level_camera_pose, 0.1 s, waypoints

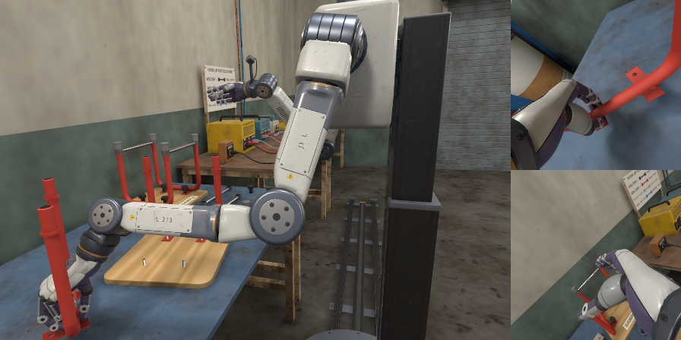R -170 11 1228, -96 25 -15, -18 -11 98, 96, tips 15 -12 123, 21 106 124, 4 106 125, -13 107 122, -28 104 102. L -382 421 523, 0 100 0, 85 0 53, 16, tips 15 -31 125, 24 -62 126, 6 -62 125, -10 -42 56, -22 -42 51. Base. Camera 1201, -1 25 97, 100 4 0
R457503557404525485482489598096t500500500i500500500m500500500r500500500l500500500 L404605381500600500585500553016t500500500i500500500m500500500r500500500l500500500 B500500500

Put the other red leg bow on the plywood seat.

R458503557 L405605381500600500585500553002t502476491i498511496m500510495
